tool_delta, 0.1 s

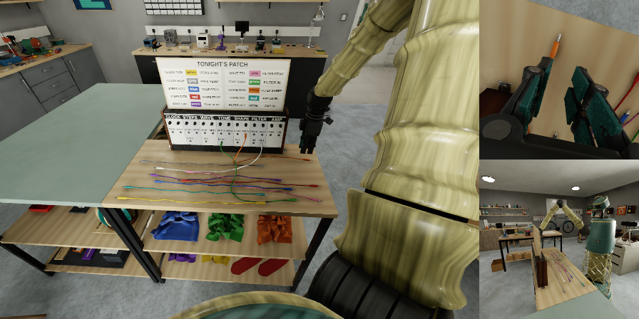R 293 535 710, -1 100 0, -8 0 -100, 28. Base. Head -37 40. Camera 623, 0 65 76, 100 0 0

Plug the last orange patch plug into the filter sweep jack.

R500487533500501508500 B500500500
